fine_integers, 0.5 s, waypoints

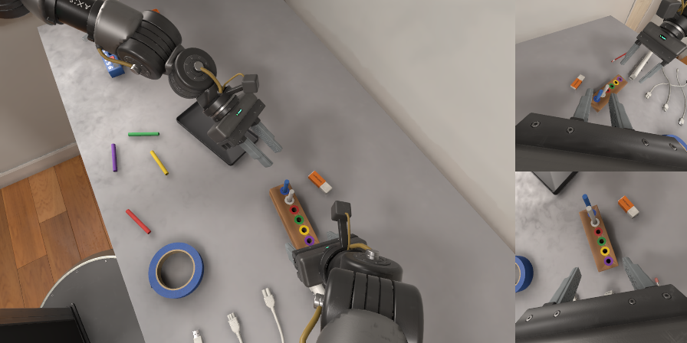R 659 -268 95, 13 44 -89, 94 -34 -3, 76. L 692 -88 151, 30 -76 -58, -91 -41 7, 30. Camera 510 -297 662, 25 34 -91, 81 -58 0
65869,-26809,9463,-22895,-16001,-5287,7600,69173,-8754,15149,20293,-12678,9857,2981

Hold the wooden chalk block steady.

67129,-26264,6459,-21561,-17209,-5788,7600,69839,-11289,11715,18553,-13640,10670,2981
